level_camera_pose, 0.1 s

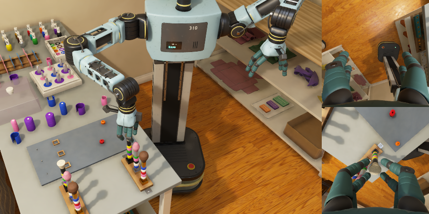R -88 903 821, 1 100 0, 25 0 97, 23, tips 19 -19 131, 19 19 131, -19 19 131, -19 -19 131. L 427 715 995, 0 100 0, -99 0 -10, 112, tips 19 66 131, 19 -66 131, -19 -66 131, -19 66 131. Base. Camera 1076, 2 68 74, 100 -4 0
R478726455501600500525500597023t500500500i500500500m500500500r500500500 L607679499500600500401500490112t500500500i500500500m500500500r500500500 B500500500

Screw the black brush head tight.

R478726455501600500471500596013t500505500i500495500m500495500r500505500
